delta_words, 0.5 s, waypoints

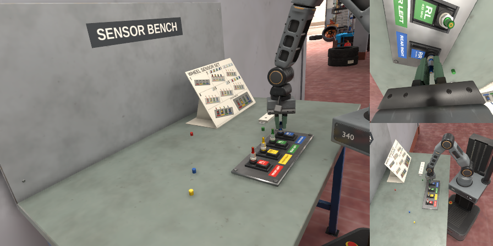R 320 372 875, 0 100 0, -97 0 24, 13. Base. Camera 435, -4 34 94, 99 13 0

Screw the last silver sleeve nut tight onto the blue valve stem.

R down 5 close 13 B500500500
